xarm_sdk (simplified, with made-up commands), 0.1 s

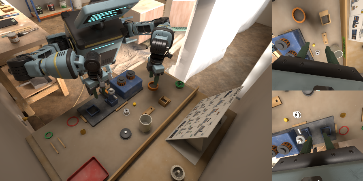R 485 -191 199, 5 1 -100, 16 -99 0, 38. L 578 98 235, 1 0 -100, 95 -31 1, 54. Base. Camera 1027 -373 835, -53 42 -74, 57 82 5
right.set_servo_cartesian([484.9, -191.0, 198.6, -179.9, -3.2, 8.9])
right.set_gripper_position(295)
left.set_servo_cartesian([577.7, 98.1, 235.2, 179.5, -0.2, 71.9])
left.set_gripper_position(421)
base.move(0.0, 0.0, 0.0)

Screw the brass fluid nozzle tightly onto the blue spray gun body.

right.set_servo_cartesian([501.2, -234.8, 167.2, -180.2, -2.4, 9.8])
right.set_gripper_position(326)
left.set_servo_cartesian([577.6, 98.0, 235.3, 179.5, -0.3, 71.9])
